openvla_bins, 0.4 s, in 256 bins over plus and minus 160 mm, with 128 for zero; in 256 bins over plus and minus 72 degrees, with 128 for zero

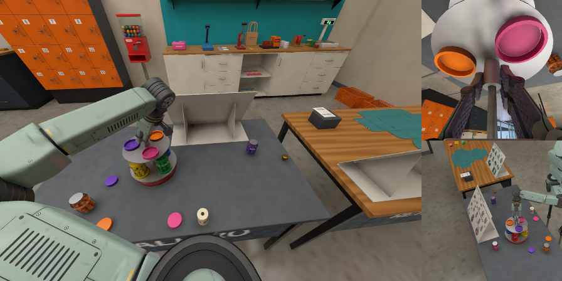R -271 -9 578, -50 51 70, -33 64 -70, 27. Base. Camera 1355, 0 -74 -68

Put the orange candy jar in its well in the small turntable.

129 127 126 128 128 128 84 128 128 128
